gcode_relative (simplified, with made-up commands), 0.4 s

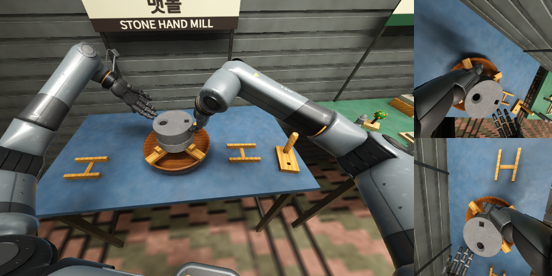R 565 148 1064, 47 85 -25, 16 -36 -92, 18, tips 58 103 74, 33 143 97, 6 133 119, -19 118 117. L 610 293 1060, -11 -97 -20, -31 -16 94, 15, tips 58 -103 74, 33 -139 101, 6 -129 121, -19 -118 117. Base. Camera 131 11 1375, 70 10 -71, 14 -99 0

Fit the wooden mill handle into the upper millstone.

T1 G91 G1 X-5.2 Y-10.2 Z45.6 A0.0 B0.0 C0.0 S27.7
T1 M100 (middle) 0.0 17.9 -15.0
T1 M100 (ring) -3.0 22.1 -16.0
T2 G91 G1 X-7.9 Y67.7 Z65.2 A1.1 B-0.2 C10.3 S25.0
T2 M100 (index) 0.0 -4.1 -4.1
T2 M100 (middle) 0.0 -21.1 -16.3
T2 M100 (ring) -3.0 -22.2 -16.4
